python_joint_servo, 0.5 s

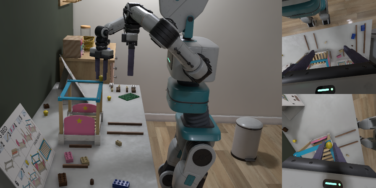R joints 126 28 -130 89 -56 73 162, 502 -179 271, 0 0 -100, -89 45 0, 35. L joints 134 40 -98 111 129 -98 71, 341 152 418, 0 0 -100, 0 100 0, 128. Torso joints 387. Base. Camera 350 1504 772, -4 -94 -33, -100 3 6
right.servo_j([2.204, 0.483, -2.264, 1.552, -0.983, 1.273, 2.823])
right.gripper.move(0.035)
left.servo_j([2.340, 0.705, -1.703, 1.939, 2.249, -1.710, 1.243])
left.gripper.move(0.128)
torso.move(0.387)
base.move(0.000, 0.000, 0.000)

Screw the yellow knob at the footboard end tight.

right.servo_j([2.151, 0.519, -2.174, 1.552, -1.053, 1.329, 2.153])
left.servo_j([2.341, 0.705, -1.702, 1.937, 2.250, -1.711, 1.242])
